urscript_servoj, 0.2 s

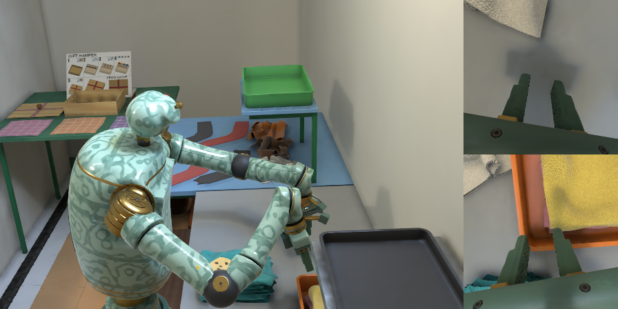R joints 69 32 -43 103 107 -141 93, 569 -200 126, 28 1 -96, 15 -99 3, 30. L joints 80 7 -63 72 106 -132 41, 581 42 74, 6 4 -100, -89 -45 -7, 27. Torso joints 246. Base. Camera 424 -1491 1027, -4 92 -40, 100 2 -5
servoj([1.1991, 0.5591, -0.7582, 1.8019, 1.8664, -2.4561, 1.6250]) # right
rq_move(186) # right
servoj([1.4030, 0.1187, -1.0944, 1.2515, 1.8423, -2.3118, 0.7081]) # left
rq_move(191) # left
set_torso([0.246])
set_base([0.000, 0.000, 0.0000])

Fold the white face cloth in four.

servoj([1.2028, 0.5443, -0.7657, 1.8007, 1.8818, -2.4763, 1.4996]) # right
servoj([1.4032, 0.0574, -1.0774, 1.1520, 1.7578, -2.2601, 0.6310]) # left
set_base([0.000, 0.000, -0.0006])
